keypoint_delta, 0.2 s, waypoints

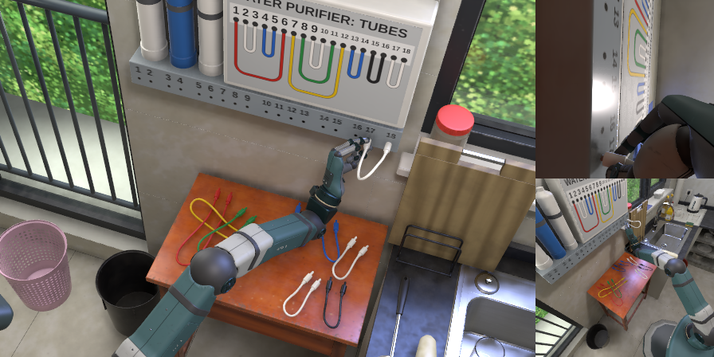R 288 1220 1100, 83 -28 48, -37 -92 11, 1, tips 14 36 124, 16 58 125, 7 45 63. Base. Camera 1649, 3 78 63, 100 -4 0

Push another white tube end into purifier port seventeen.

R503504509497497502500505501t505529487i506470485m500500500 B500500500
